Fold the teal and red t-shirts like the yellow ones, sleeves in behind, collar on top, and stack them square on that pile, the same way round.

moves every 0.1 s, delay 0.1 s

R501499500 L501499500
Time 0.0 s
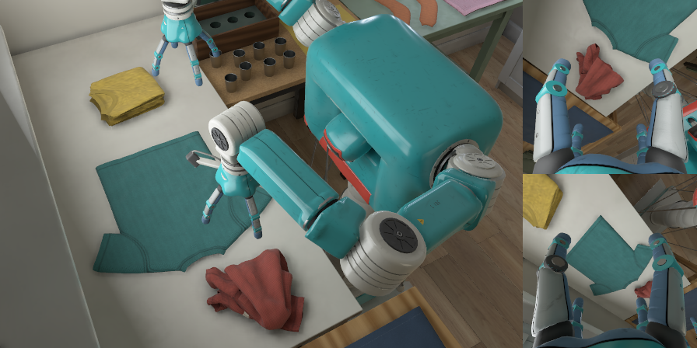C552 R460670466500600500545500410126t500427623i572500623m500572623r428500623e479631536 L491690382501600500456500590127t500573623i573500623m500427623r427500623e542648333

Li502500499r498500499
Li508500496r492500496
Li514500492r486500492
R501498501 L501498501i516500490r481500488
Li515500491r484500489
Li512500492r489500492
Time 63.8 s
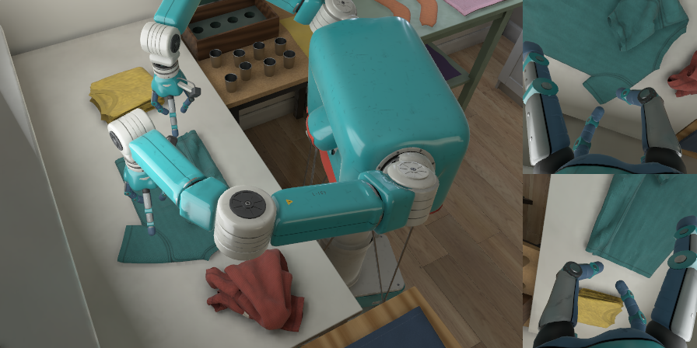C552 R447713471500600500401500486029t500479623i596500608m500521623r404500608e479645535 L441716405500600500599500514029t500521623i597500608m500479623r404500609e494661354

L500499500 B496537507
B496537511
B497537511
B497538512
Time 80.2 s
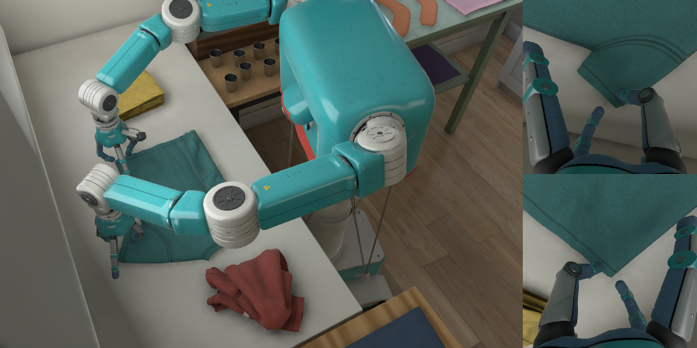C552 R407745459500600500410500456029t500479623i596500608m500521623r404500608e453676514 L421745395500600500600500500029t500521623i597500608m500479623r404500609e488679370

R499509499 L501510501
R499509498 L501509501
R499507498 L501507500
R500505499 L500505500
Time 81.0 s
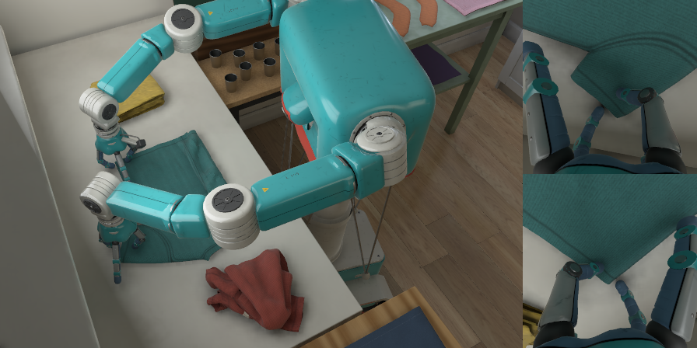C552 R406750458500600500410500456028t500479623i596500608m500521623r404500608e455680510 L420751395500600500600500500029t500521623i597500608m500479623r404500609e487682371

L501499500
R501501500t500503501m500496500 Lt500496500m500504500
R502501500t500504501m500495500 L502500500m500505500
R503501501m500495500 L503501500t500495500
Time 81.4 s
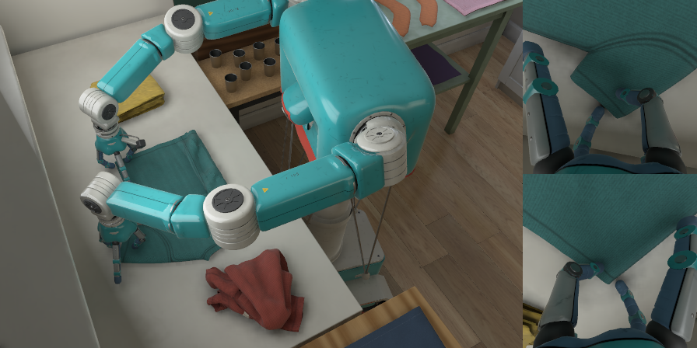C552 R407750458500600500410500456024t500482623i596500608m500519623r404500608e455680511 L421751395500600500600500500025t500519623i597500608m500481623r404500609e488682371

R503502502t500505500m500495500e498496503 L503501500t500495500m500505500
R503502502t500505500m500495500 L503500500t500496500m500505500
Rm500495500 L504500500t500496500m500505500
R502501502t500504501m500495500 L504500500t500496500m500505500
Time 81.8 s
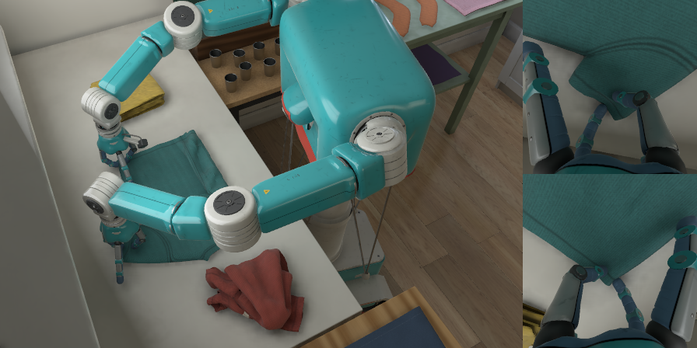C552 R408750459500600500410500456012t500488622i596500608m500513623r404500608e454678512 L422751395500600500600500500014t500513623i597500608m500486624r404500609e488682369

R503501502t500503501m500494500 L503500500t500496501m500506500
R503501502t500503501m500494500 L503500500t500497501m500506500
R503502502t500504500m500494499 L503500500t500496500m500506499
R503502502t500504500m500494499 L503500500t500495500m500507499
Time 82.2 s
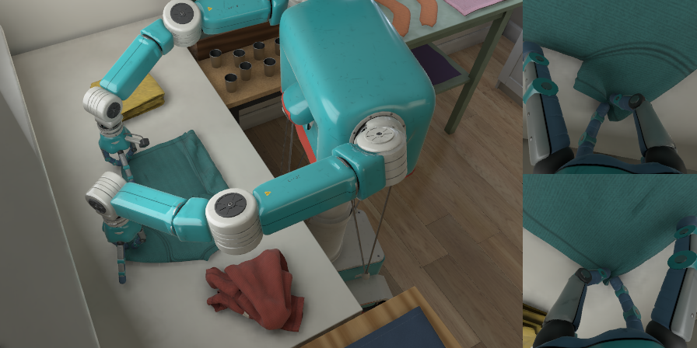C552 R409750459500600500410500457002t500493623i596500608m500508624r404500608e454677514 L423751395500600500600500500004t500508623i597500608m500491624r404500609e489682368

R503502502t500504500m500493501 Lm500507500
Rt500501500m500494500 L501500500t500496500m500508501
Rt500511494i499500501m500482489r502500502 Lt500500499m500509500
Rt500521486i497500503m500470476r503500503 Lt500493497i499500501m500512494
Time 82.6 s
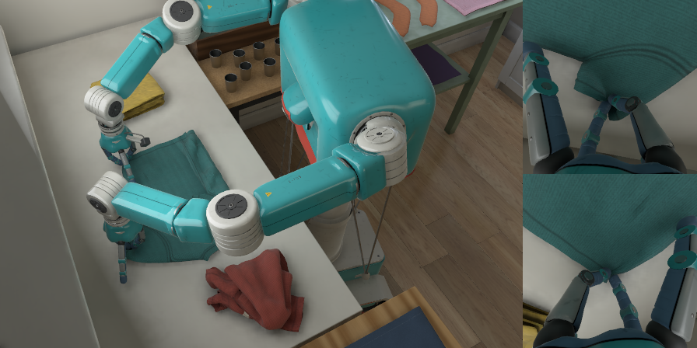C552 R409749459499600500410499457000t500493624i596500608m500506626r404500609e453676515 L424750395500600500600500500000t500507624i597500608m500495627r404500609e489682367

Rt500527480i495500504m500464466r505500504 Lt500484490i497500502m500525482r502500502
Ri495500504r505500504 Lt500476483i495500505m500533469r505500504
Ri495500504r505500504 Lt500476481i495500505m500535467
Ri495500504m500463467r505500504 Lt500477482i495500504r505500504
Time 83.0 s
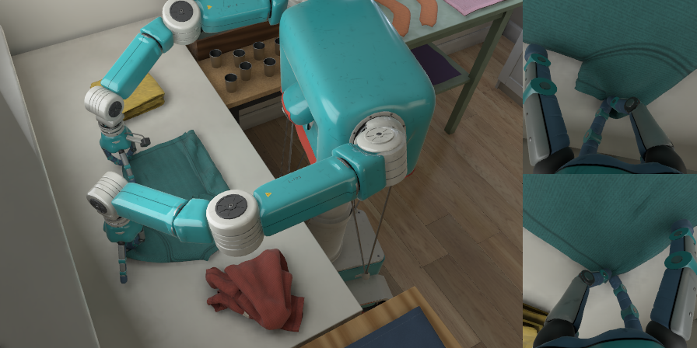C552 R409750460499600500410499457000t500494624i591500612m500507625r409500613e453676515 L424751395500600500600500500000t500503622i593500612m500497625r408500612e489682367

Ri494500504r506500504 Li495500504r505500504
R501502501i494500504r506500504 L501500500t500479484i494500505r505500504
R502500501499500500500i494500504r506500504 L502495501500499501500r506500504
R502496501499500502500i494500503r506500503 L503488502500498502500i498500501r505500503
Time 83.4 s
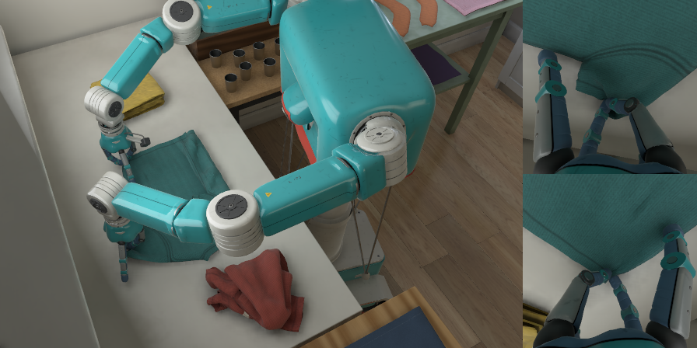C552 R409749460499600499410499457000t500494624i585500617m500507625r416500617e453676515 L424750395499600500600501500000t500501621i586500617m500496625r413500616e489681366

R503493502499500503500i494500503r506500503 L503482503500497503500
R503490502498500504500i494500503r505500503 L505480503500497503500i498500501r504500502
R502489501497500505500r505500503 L507481504500496504500i496500502r505500503
R504490502497500505500i497500502r504500502 L508483505499494504500r505500503
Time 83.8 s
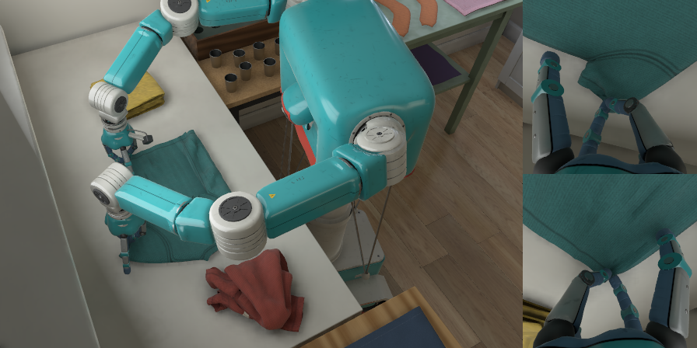C552 R410746460493600497410492457000t500494624i578500620m500507625r421500621e452672520 L426743397494600500600506506000t500501621i583500618m500496625r418500619e491676362

R505491502498500505500i497500502r502500501 L510484505499492504500i496500502r504500502
R506491503497500505500r501500500 L511485506499492505500i496500502m500534466
R507492503497500505500r501500500 L512487507499492505500i496500502
R507493504498500505500 L513488507499492504500i496500502r502500501
